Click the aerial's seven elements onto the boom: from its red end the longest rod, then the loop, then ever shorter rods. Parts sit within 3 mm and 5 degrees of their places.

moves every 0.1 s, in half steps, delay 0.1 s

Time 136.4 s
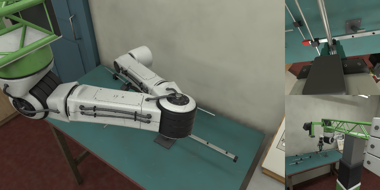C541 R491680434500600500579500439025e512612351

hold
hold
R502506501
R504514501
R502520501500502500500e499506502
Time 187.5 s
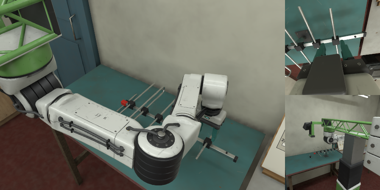C541 R546679391500600500579500438050e500607320

R421482581e522488537
R420486580
R420484580
R421480581
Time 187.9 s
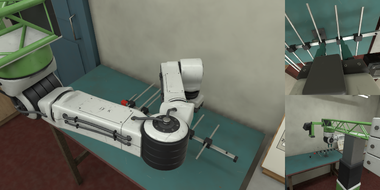C541 R530675408500600500579500438050e504604327

R421486581e527496564
R421486581e526494570
R421488581e525496578
R421492583e525502585
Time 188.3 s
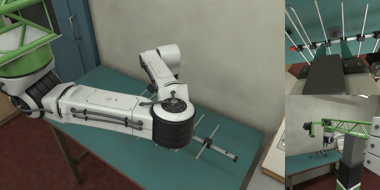C541 R514672426501600500579500438050e510603340

R421496583e520506593
R421498581e514510596
R421502581e509512598
R422516579e503516602
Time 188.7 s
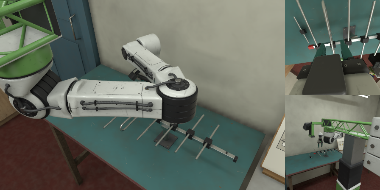C541 R497671444500600500579499438050e514604360

R423532577e497528602
R428544575e491536595
R433556568e484542590
R443576557e481550576
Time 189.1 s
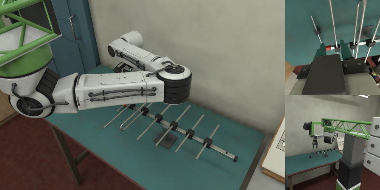C541 R481677460500600500579500438050e514609382

R454590547e479560560
R467588536e478558545
R472578528e480548535
R480562518
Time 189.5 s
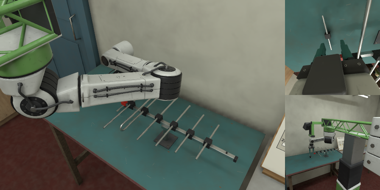C541 R470694471500600500579500438050e509621396

R489546513
R496524505
hold
hold
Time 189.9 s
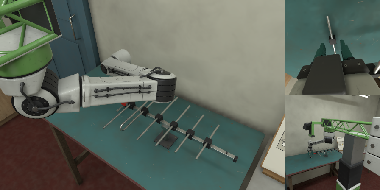C541 R468704474500600500579500438050e507627400

hold
R502520501
R502540501
R500542500
